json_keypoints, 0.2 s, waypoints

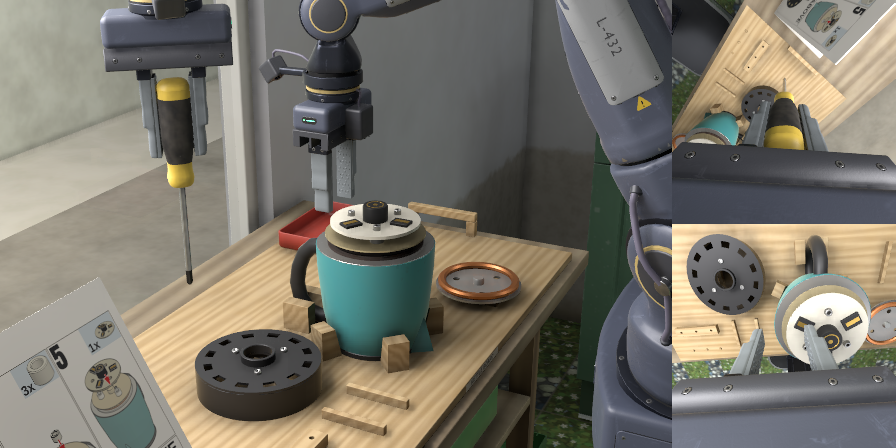R 513 49 231, 0 0 -100, -1 -100 0, 44. L 518 336 379, -1 0 -100, 82 57 -1, 29. Base. Camera -36 1041 652, 45 -81 -38, -88 -48 -2
{"right": {"points": [512.9, 48.4, 351.4, 513.2, 80.9, 231.5, 512.9, 16.7, 231.3]}, "left": {"points": [520.0, 335.5, 498.5, 538.3, 349.8, 378.3, 498.3, 322.0, 378.7]}, "base": [0.0, 0.0, 0.000]}

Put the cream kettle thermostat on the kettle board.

{"right": {"points": [495.1, 7.7, 348.7, 495.3, 40.2, 228.7, 494.9, -24.1, 228.6]}, "left": {"points": [519.6, 335.5, 498.9, 526.3, 341.8, 378.9, 509.8, 330.3, 379.0]}, "base": [0.0, 0.1, 0.000]}
